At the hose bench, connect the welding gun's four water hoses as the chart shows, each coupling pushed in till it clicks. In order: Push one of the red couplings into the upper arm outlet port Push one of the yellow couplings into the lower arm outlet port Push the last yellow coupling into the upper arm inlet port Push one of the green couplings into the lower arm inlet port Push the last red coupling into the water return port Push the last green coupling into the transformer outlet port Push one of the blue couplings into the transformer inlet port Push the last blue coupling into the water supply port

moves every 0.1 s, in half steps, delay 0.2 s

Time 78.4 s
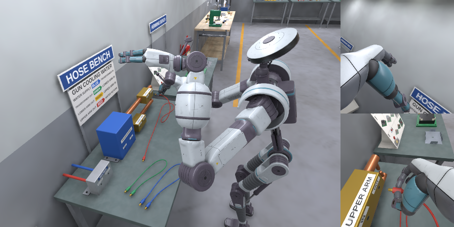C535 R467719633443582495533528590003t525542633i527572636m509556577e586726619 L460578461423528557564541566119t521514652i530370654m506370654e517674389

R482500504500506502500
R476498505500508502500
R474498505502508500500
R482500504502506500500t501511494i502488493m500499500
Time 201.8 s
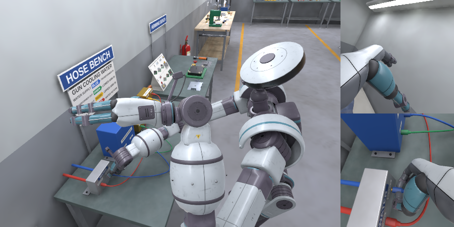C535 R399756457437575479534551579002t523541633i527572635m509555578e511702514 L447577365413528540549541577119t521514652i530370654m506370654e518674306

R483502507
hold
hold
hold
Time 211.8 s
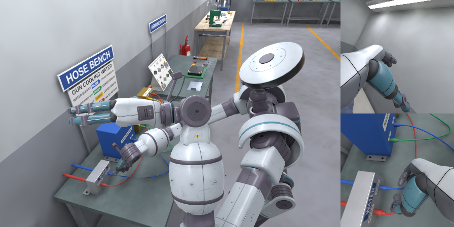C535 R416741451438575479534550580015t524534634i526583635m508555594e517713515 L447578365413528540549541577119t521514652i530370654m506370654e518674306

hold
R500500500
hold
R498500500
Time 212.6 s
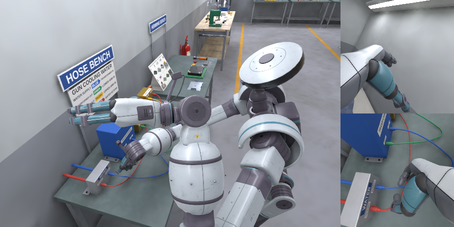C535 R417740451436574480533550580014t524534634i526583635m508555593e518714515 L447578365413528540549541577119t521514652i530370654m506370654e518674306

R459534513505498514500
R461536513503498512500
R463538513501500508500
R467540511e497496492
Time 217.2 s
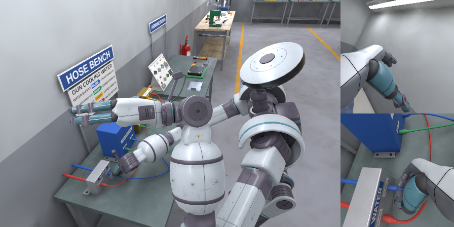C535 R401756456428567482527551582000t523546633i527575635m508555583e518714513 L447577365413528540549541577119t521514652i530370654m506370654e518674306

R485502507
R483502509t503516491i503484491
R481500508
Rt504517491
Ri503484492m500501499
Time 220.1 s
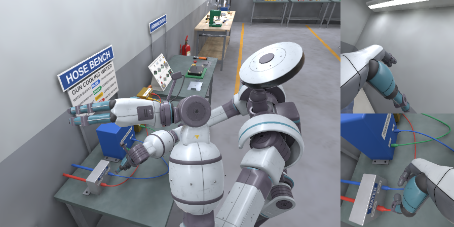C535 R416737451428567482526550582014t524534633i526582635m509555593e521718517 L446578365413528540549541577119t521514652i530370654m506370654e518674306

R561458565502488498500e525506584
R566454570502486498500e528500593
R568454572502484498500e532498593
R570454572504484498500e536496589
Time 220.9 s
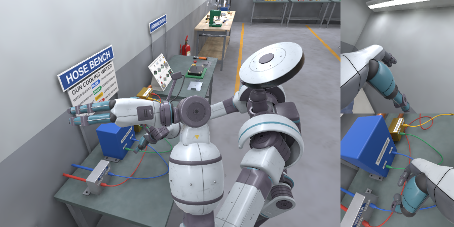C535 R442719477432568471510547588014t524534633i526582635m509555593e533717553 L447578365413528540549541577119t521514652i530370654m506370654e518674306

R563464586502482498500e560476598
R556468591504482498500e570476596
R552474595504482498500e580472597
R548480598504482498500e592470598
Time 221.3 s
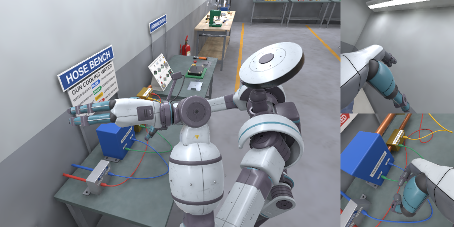C535 R456711494436569465499545590014t524534633i526582635m509555593e546711575 L446578365413528540549541577119t521514652i530370654m506370654e518674306

R545488602504482498500e604468595
R541488604504480500500e613462592
R541490604504480500500e621456589
R541492604502482500500e625450581
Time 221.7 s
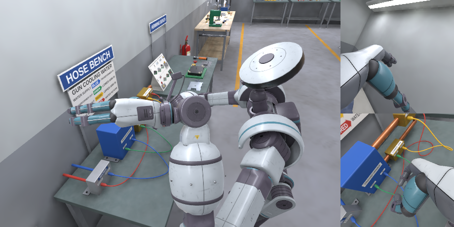C535 R467707517442570458485541590014t524534633i526582635m509555593e567704595 L447578365413528540549541577119t521514652i530370654m506370654e518674306

R541490604502482500500e630442573
R539492604504482500500e633436566
R539492604504480502500e636426556
R541492604504480502500e637416546
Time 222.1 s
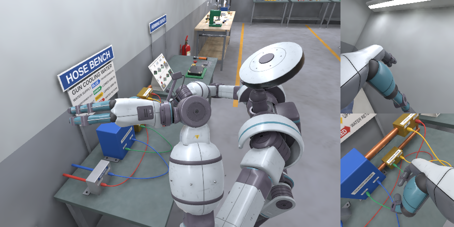C535 R476705539448571453473539588014t524534633i526582635m509555593e594692610 L447578365413528540549541577119t521514652i530370654m506370654e518674306

R541490606502482502500e633408536
R541490606502482502500e626400525
R541492606502482502500e619390516
R539492606504482502500e608386507
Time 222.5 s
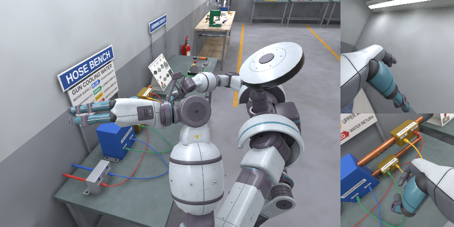C535 R484703558454572448462536585014t524534633i526582635m509555593e621673618 L447578365413528540549541577119t521514652i530370654m506370654e518674306

R539492604504482502500
R541494604502482502500
R541494606502482502500
R538492600502484502500
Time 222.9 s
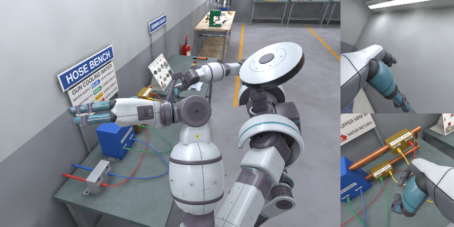C535 R493701579460573444450533580014t524534633i526582635m509555593e641650619 L447578365413528540549541577119t521514652i530370654m506370654e518674306

R534492591502486502500
R528496577502488502500
R521496560502490502500
R513498533502494500500
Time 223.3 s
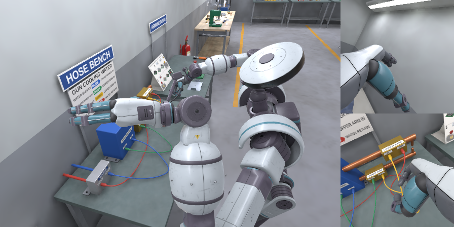C535 R501699599466573441440531573014t524534633i526582635m509555593e650636616 L447578365413528540549541577119t521514652i530370654m506370654e518674306

hold
R500500502500500500500
hold
R500500500
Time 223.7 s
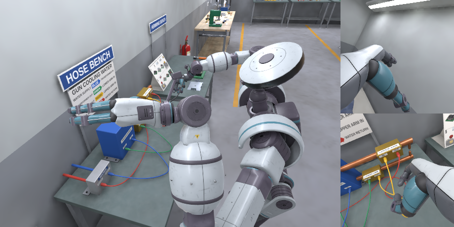C535 R503699605468573440437530571014t524534633i526582635m509555593e652634615 L447578365413528540549541577119t521514652i530370654m506370654e518674306

hold
hold
hold
hold
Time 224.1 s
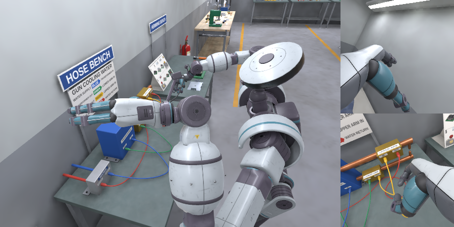C535 R503699605468573440437530571014t524534633i526582635m509555593e652634615 L447578365413528540549541577119t521514652i530370654m506370654e518674306

hold
hold
hold
hold
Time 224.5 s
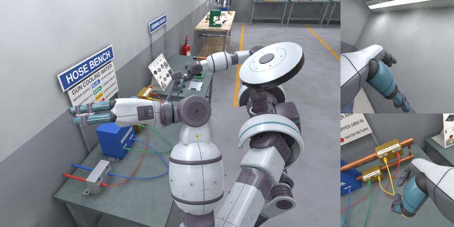C535 R503699605468573440437530571014t524534633i526582635m509555593e652634615 L447578365413528540549541577119t521514652i530370654m506370654e518674306

done
